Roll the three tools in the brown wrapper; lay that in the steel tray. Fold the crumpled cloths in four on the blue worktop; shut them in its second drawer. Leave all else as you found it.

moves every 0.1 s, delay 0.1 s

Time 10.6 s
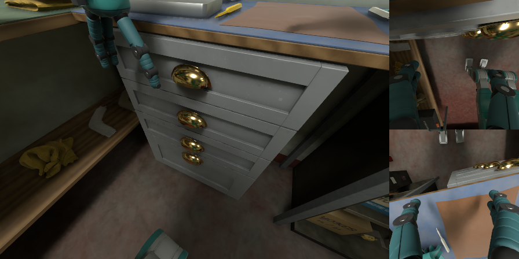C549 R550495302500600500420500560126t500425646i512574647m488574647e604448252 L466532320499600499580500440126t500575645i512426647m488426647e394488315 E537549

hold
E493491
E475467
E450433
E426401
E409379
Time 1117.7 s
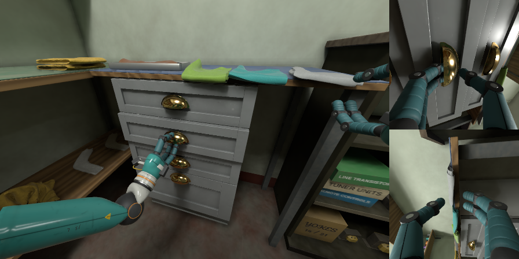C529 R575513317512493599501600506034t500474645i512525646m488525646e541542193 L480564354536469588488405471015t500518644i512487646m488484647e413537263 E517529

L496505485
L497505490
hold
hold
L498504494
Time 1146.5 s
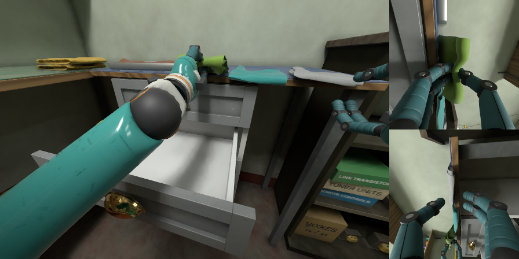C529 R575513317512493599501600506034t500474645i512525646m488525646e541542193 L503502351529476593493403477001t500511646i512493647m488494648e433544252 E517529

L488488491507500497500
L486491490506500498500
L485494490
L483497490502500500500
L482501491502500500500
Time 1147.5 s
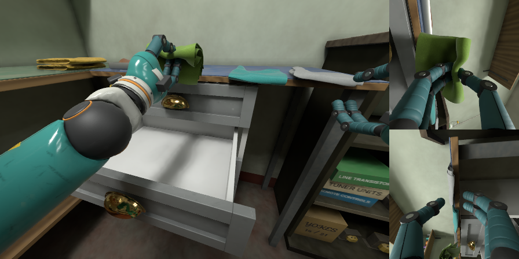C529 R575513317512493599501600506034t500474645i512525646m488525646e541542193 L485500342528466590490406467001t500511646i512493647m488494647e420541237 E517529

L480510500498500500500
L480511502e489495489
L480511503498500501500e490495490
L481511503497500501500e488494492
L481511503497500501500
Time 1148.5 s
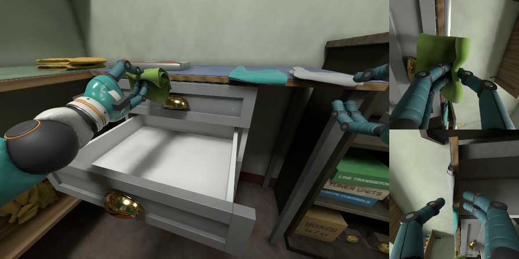C529 R575517317511493599501600506034t500474645i512525646m488525646e542545193 L464515344527476593493403477001t500511646i512493647m488494647e408539228 E517529

L482511505496500502500
L486509504497500501500
L490506503498500500500
L495503502
hold
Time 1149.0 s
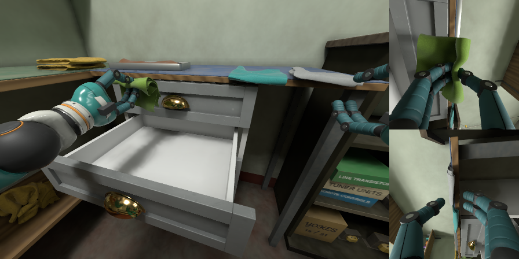C529 R575517317511493599501600506034t500474645i512525646m488525646e542545193 L456521346528483594495402484001t500511646i512493647m488494647e401536228 E517529

hold
hold
hold
hold
hold
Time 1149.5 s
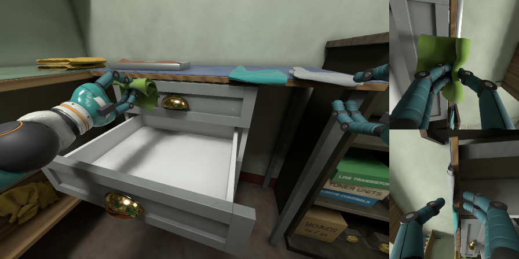C529 R575517317511493599501600506034t500474645i512525646m488525646e542545193 L456521346528483594495401484001t500511646i512493647m488494647e401536228 E517529

hold
hold
hold
hold
hold
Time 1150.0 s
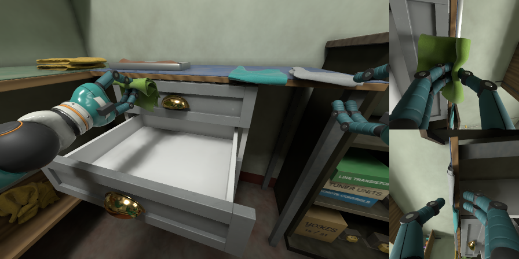C529 R575517317511493599501600506034t500474645i512525646m488525646e542545193 L456521346528483594495402484001t500511646i512493647m488494647e401536228 E517529

hold
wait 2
L498504501498500501500
L496509503496500502500
L493514505494500502500
L490518507492500502500
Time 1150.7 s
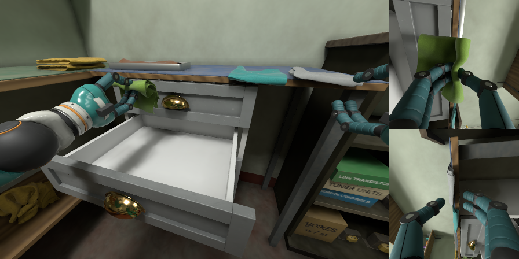C529 R575517317511493599501600506034t500474645i512525646m488525646e542545193 L455523347529487595496401487001t500511646i512493647m488494648e396533230 E517529

L489520508491500503500
L490521508491500503500
L491521508491500503500
L492520508491499503500
L494520509491499503500
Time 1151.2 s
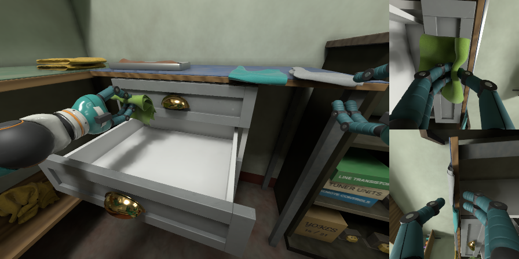C529 R575517317511493599501600506034t500474645i512525646m488525646e542545193 L449535351529504596501400504001t500511646i512493647m488494648e385525238 E517529

L495521510492500502500
L496521510492500502500
L498520511491500503500
L498520512492500503500
L498520512493500502500
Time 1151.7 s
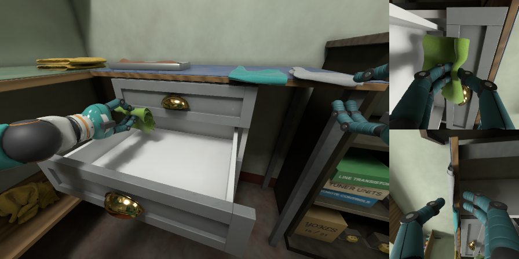C529 R575517317511493599501600506034t500474645i512525646m488525646e542545193 L447546357528520594506402519001t500511646i512492647m488493648e381520249 E517529

L499515510495500501500
L500510507497500501500
L500505504
L500501501
hold
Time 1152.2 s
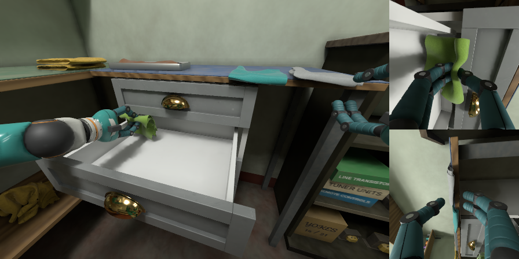C529 R575517317511493599501600506034t500474645i512525646m488525646e542545193 L447552361527526593507403525001t500511646i512492647m488493648e381520254 E517529

hold
hold
hold
hold
hold
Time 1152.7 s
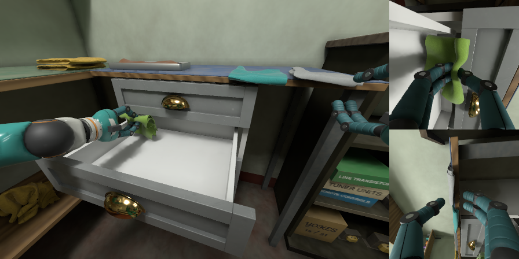C529 R575517317511493599501600506034t500474645i512525646m488525646e542545193 L447552361527526593508404525001t500511646i512492647m488493648e381520254 E517529

hold
hold
hold
hold
hold
